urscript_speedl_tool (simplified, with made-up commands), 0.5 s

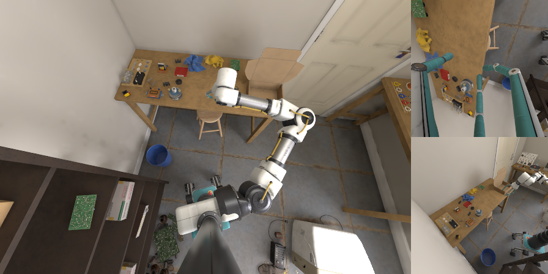R 54 709 535, -10 91 39, -50 29 -82, 60, tips 0 -78 199, 13 8 200, -13 8 200. Base. Head -14 69. Camera 961, 0 93 36, 100 0 0

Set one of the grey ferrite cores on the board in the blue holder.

speedl(in_tool([0.010, -0.017, 0.014, -0.01, 0.04, 0.08]), a=5)
rq_move(168)
set_thumb([0.000, 0.000, 0.000])
set_index([0.000, 0.000, 0.000])
set_middle([0.000, 0.000, 0.000])
set_base([0.000, 0.000, 0.000])
set_head([0.00, 0.00])
